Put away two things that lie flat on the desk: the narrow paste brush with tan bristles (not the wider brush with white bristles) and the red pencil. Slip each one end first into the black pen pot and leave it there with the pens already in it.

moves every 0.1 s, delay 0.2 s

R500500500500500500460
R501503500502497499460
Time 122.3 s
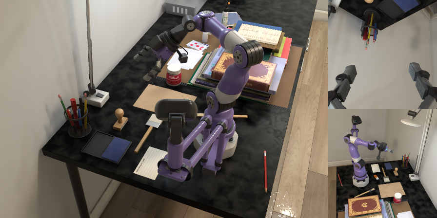C542 R480672490429568482537515408082

R504509500506492497460
R507514501510488495500
R508517501513485494500
R510521502516482492460
R513524502518478491473
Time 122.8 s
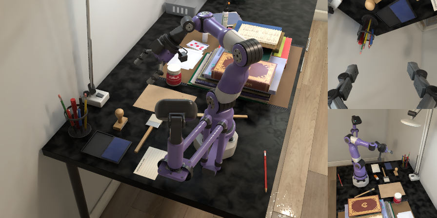C542 R481676490434572481548521415078

R515525503518476491500
R517524504518475490500
R518523505518473490500
R519523507517472491500
R519522508515472491500
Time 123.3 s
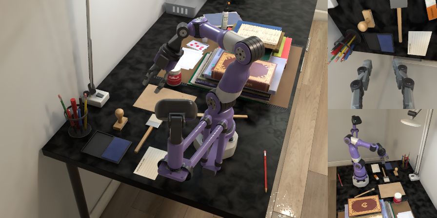C542 R490690492457589484584533458034

R519521509513472491500
R520520510510473490500
R521519511508473489500
R522519512506472488500
R523519512503472486500
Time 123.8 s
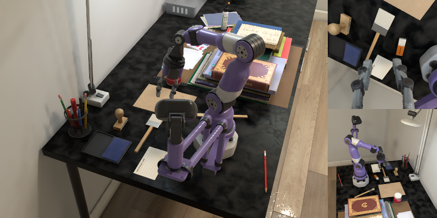C542 R501702497480597489597521514034

R523518512500473485500
R523517512498473485500
R523517512496473484500
R523518512494474483500
R523517512493474482500
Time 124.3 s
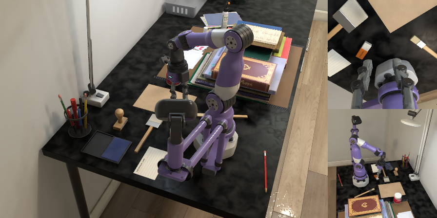C542 R512712503509599487581501559034

R524516512492474481500
R523516512491475480500
R521515511491476480500
R518513509491478481500
R515512508492481483500
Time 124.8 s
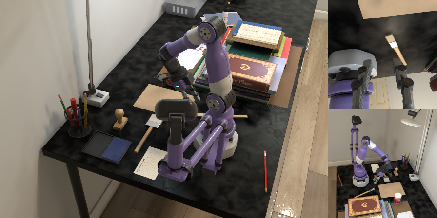C542 R526722510552584486537492593034

R511512506494484486500
R507512504495487489500
R504509502497492493500
R502504501499496497500
R500501500
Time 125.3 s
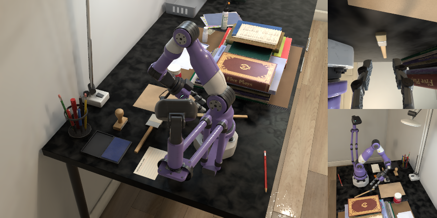C542 R533728513576565496506500600034

hold
hold
R502507501
R505517501
R507520500500499500500
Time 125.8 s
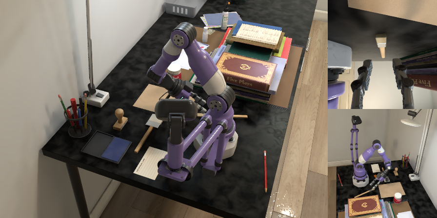C542 R533729513577564497504500600034

R506517499
R503511499
hold
hold
R500500500500500501466
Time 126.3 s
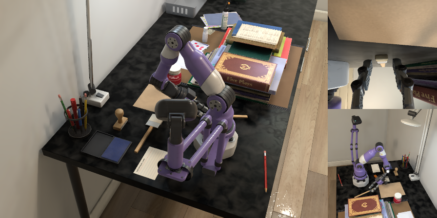C542 R536738513577564498503500600034

hold
hold
hold
hold
hold
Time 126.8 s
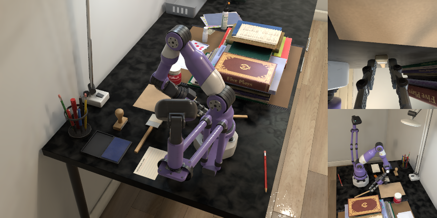C542 R536738513576564498503500600017

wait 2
R496493501500501501500
R492486501500502503500
R488478501500503506500
R483471502501505509500
R476465502501507512500
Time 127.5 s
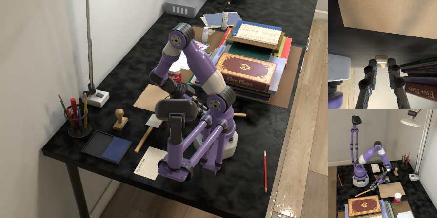C542 R534734513574567496505500600017

R470462501501508515500
R465464501501509517500
R462467500501510518500
R463474499501510518500
R466480499501509516500
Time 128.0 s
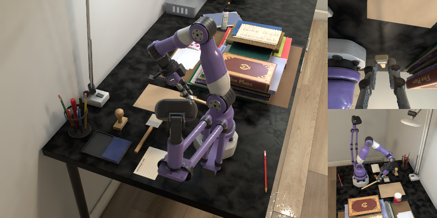C542 R518714514551585489519501598017

R469484498500509513500
R472487497500508511500
R477490496499508510500
R481493494498508509500
R485495492497507507500
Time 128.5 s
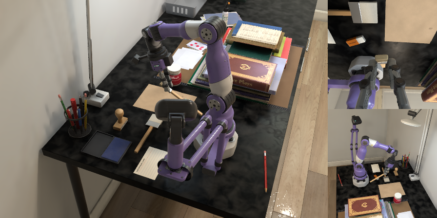C542 R500705512527595484533506594017

R488497490496507506500
R491499488494508506500
R494501485491508505500
R498504482487508504500
R502506478484509504500
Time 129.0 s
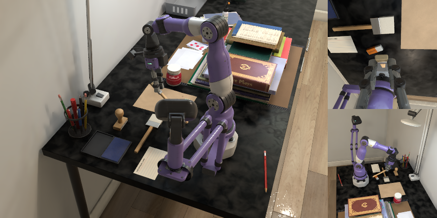C542 R494702507513596476544516589017

R506508474479509504500
R509508472475508503500
R512508473473506501500
R515508475473504501500
R518509476473501501500
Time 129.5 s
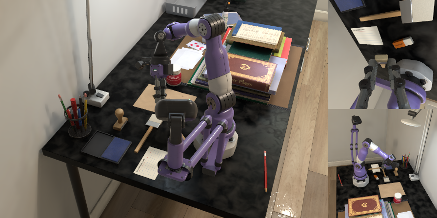C542 R496706493500581441555549568017

R520509476473498501500
R521507477475495503500
R521505478478492505500
R520503479480488506500
R519501479482486508500
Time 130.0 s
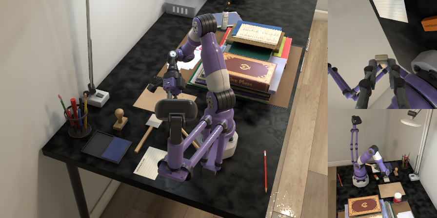C542 R506710480500543410551578537017

R519499479484484510500
R518497480486481512500
R517496481488480514500
R516496483490480515500
R515495484491479514500
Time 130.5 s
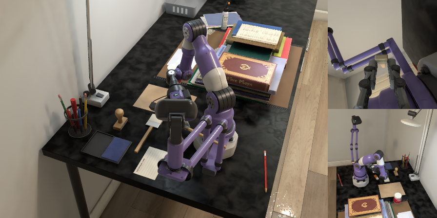C542 R517710469524516404526594522017

R515494485491479514500
R515494487490480515500
R515494488490480514500
R514494488491479514500
R513494488491479515500
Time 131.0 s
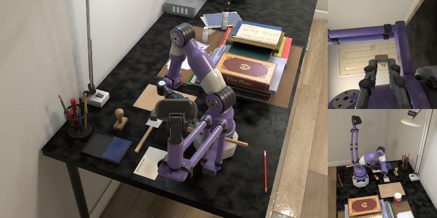C542 R525707460556511418492599507017

R513495489491480514500
R513497489490480514500
R513498489489480513500
R512499489487481512500
R511501489484483511500
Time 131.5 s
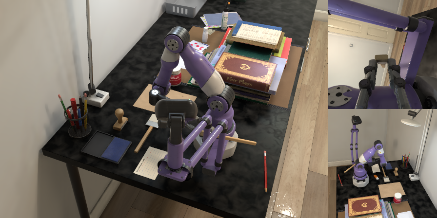C542 R533705454581517444467593481017

R510502489482484510500
R510503491480485508500
R510503494478486505500
R510502498478486504500
R511502501478486503500
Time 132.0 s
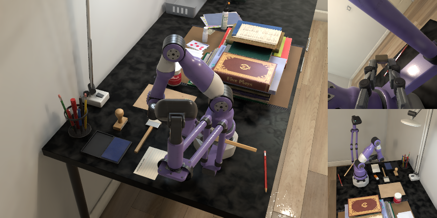C542 R539706449592518466465573441017

R513502503478486502500
R515502504478486501500
R517502505479486500500
R517503505480486499500
R515504505484487500500
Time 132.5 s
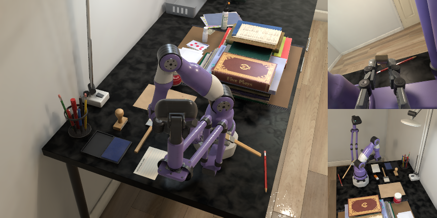C542 R545707449598512484481543412017

R514504505488489500500
R512504505490491500500
R510503505492493500500
R506502503495496500500
hold
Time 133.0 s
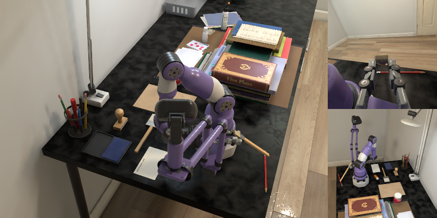C542 R554709452599508506505514401017

R500500500
hold
R501500500
R504502500500499502500
R508503500500499505500
R508504500501500506500
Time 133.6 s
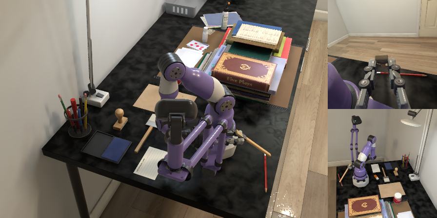C542 R556709453599509508507511401017

R505504499503501506500
R500501499504501506500
R496499499505503506500
R493498498508506505500
R492497497510507504500
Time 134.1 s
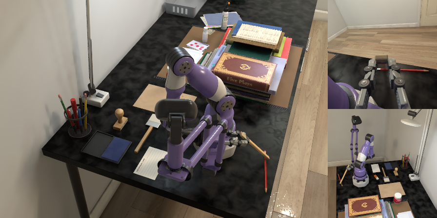C542 R558711453598519508505515401017

R492498497511508504500
R492500497513510503500
R492500496512510503500
R492499496511510504500
R491499497509509504500
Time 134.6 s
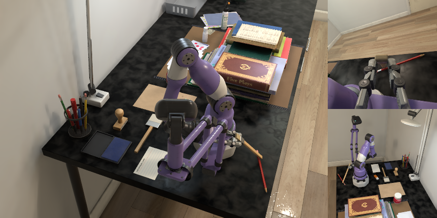C542 R554710451596527497487537408017

R490498498506507504500
R490497498504506505500
R490496498502505505500
R491496498499503505500
R493496498497501505500
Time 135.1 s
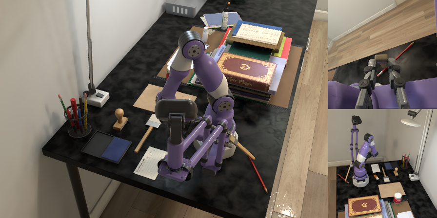C542 R548709450592537487470546416017

R494496499497500504500
R495496499497500503500
R498498499498500502500
hold
R500500500
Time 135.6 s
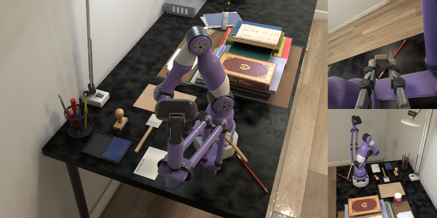C542 R545706449588544484465539415017

hold
R500499500500499501500
R500497500497498503500
R501495500494496506500
R501493500492495509500
R502492501491494511500
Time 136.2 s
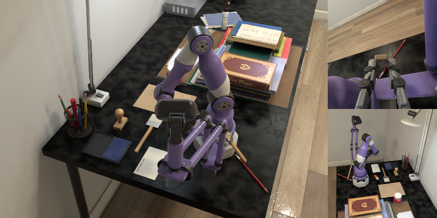C542 R545706449588546484465537414017

R502493500491494512500
R502494499490494512500
R502495498490494511500
R502497498491494510500
R501498497492495509500
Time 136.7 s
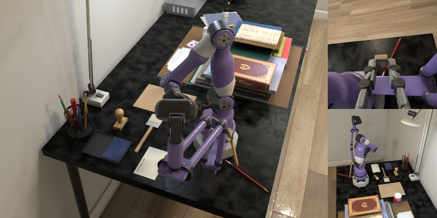C542 R546702449578561484470514406017

R500498496493497507500
R499499496494498505500
R499500497495498504500
R499500497497499503500
R499499497498500501500
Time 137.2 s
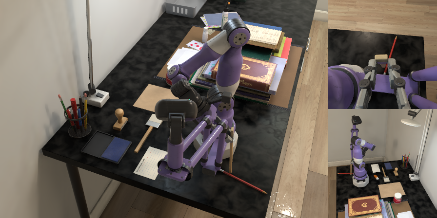C542 R546701447569570481476497403017

hold
hold
hold
hold
hold
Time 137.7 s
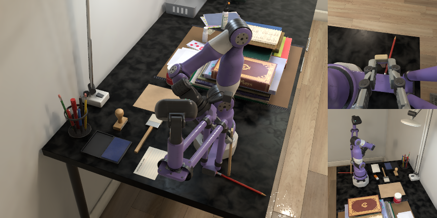C542 R545701446567571479478492403017

hold
hold
hold
R500501500502503495500
R500501500504506489500
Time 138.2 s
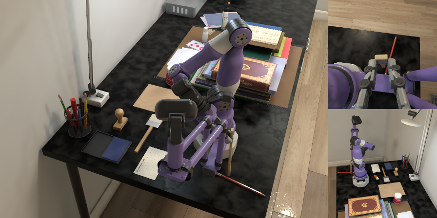C542 R545701446567571479478492403017

R499500501505508485500
R498500501507510483500
R497500501509512481500
R496500501511514480500
R494500502512515481500
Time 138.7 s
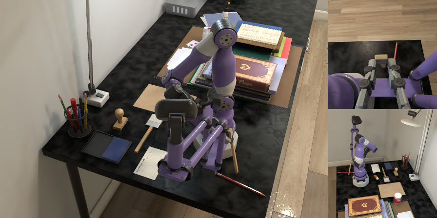C542 R545701446578557475466506406017

R493500503513516482500
R491500504514516483500
R490501504515515483500
R488502505516515484500
R487503506516516484500
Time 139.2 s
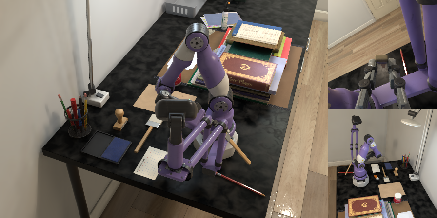C542 R541701448585534460449542425017

R487504508516516484500
R486504509516515484500
R486504509515515483500
R487505509515516483500
R487505509514516483500
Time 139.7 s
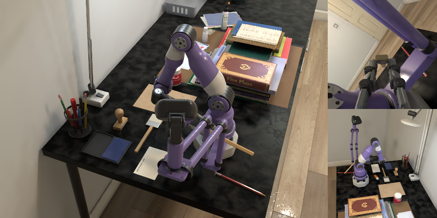C542 R534702452579522443450577460017

R487505509514516483500
R487505510514517483500
R487505510513517483500
R487505511512517483500
R487505511512517483500
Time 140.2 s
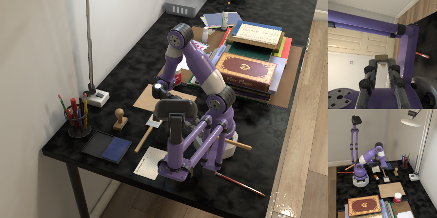C542 R527705456566515426470595493017

R487505513512518483500
R487505515512518483500
R487505516512518483500
R487506517512518483500
R488506518512518483500
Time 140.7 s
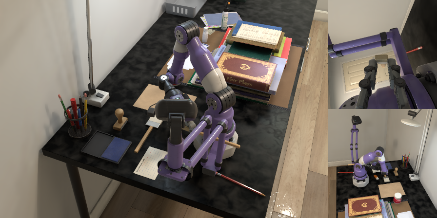C542 R519708464540517410509597522017

R487506520513518483500
R486505521514518484500
R485504521515517486500
R482503521517516489500
R478500521519514492500
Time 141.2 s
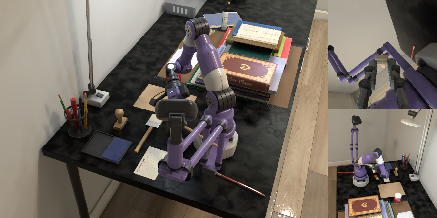C542 R512711475514530406549580534017

R470493519522510498500
R463485516524506505500
R459477510523502512500
R456471504522498517500
R455466499520495519500
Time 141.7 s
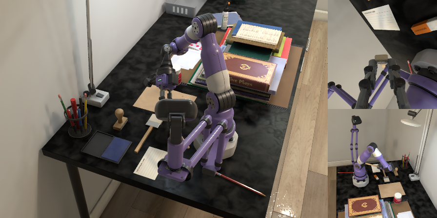C542 R498709486498564423565559548017

R456463495518492520500
R457462493517490520500
R457461492517490520500
R457461491517489521500
R457461490517489521500
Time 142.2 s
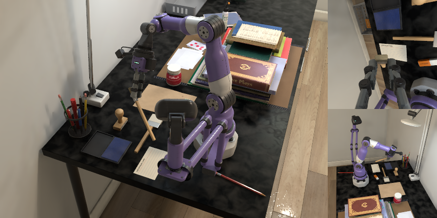C542 R476692486481584449543554572017

R456461490518489520500
R455462490518488520500
R455465491518488519500
R455468493519488518500
R457475496519488516500
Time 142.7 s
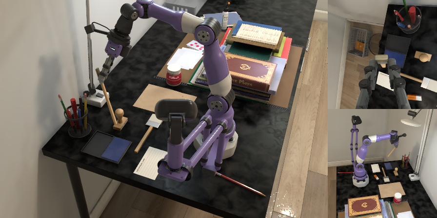C542 R450670481456586473506533594017

R462484499518489514500
R470496502515490510500
R479506504513492505500
R489506502508495502500
hold
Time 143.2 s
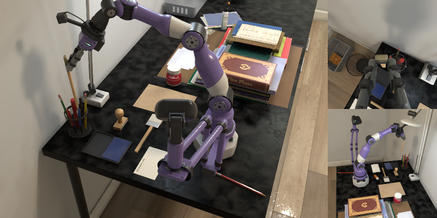C542 R428660480439579489482500598017

hold
hold
hold
hold
R500512502499500501500
R500524504
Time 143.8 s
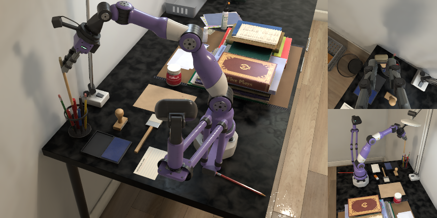C542 R426661480438578492478493597017

R500531504499500501500
R501534504
R501535503
R500535503
R500535503
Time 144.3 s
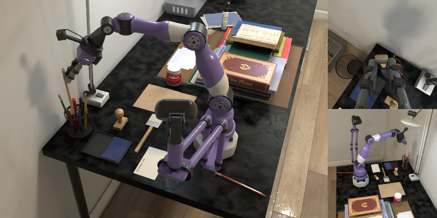C542 R426674482437577491478494597017

R501534502
R501530502
R500525502
R500519502
R501514501
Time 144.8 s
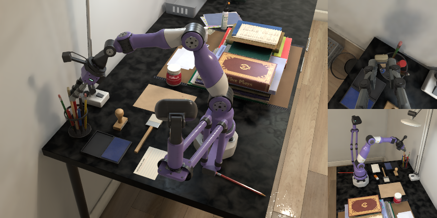C542 R426693484437577491478494597017

R501507500
R500502500
hold
R500500500
R500500500500500500512
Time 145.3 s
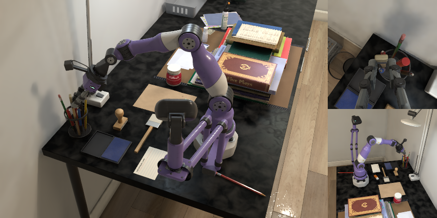C542 R426700484437577491478494597017

hold
hold
hold
hold
hold
hold
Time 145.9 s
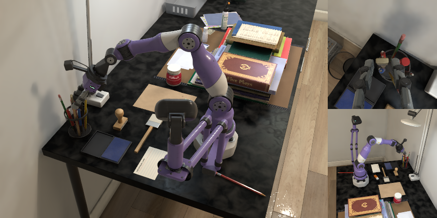C542 R426700484437577491478494597029

hold
R505488501
R511475501500500500497
R515470500499502498500
R520473498498504494500
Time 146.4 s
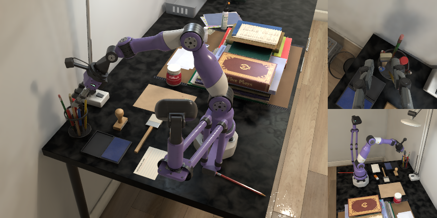C542 R427696484437577491478494597029

R530489491497506489500
R540507484496508485500
R546519479496509484500
R549525476496509483500
R551527474495509482500
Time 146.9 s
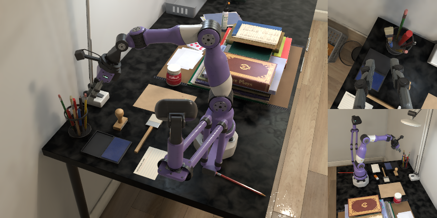C542 R444690480450587493488502599026

R551527474494509482500
R551527475494508481500
R552527475494508479500
R553527477494507476500
R553528479494506474500
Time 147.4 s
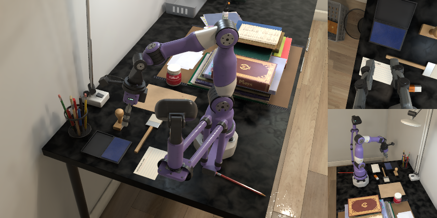C542 R469703467476597491505511599026

R553527480494506471500
R554526482494506468500
R552523485494505466500
R549521487495504466500
R546519487496504468500
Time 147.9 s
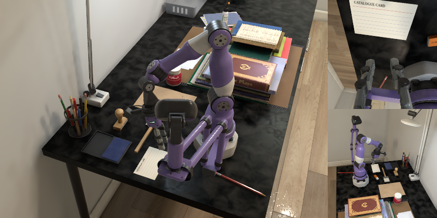C542 R501719455529594480526513596026

R544518487496503470500
R541516488495502474500
R538515489496502479500
R532512491497502485500
R525509493498501490500
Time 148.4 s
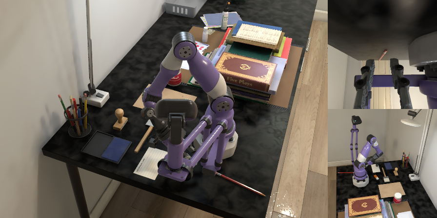C542 R525729448572563471535503593026

R514505496
R505502499
hold
hold
R506505497500500499500
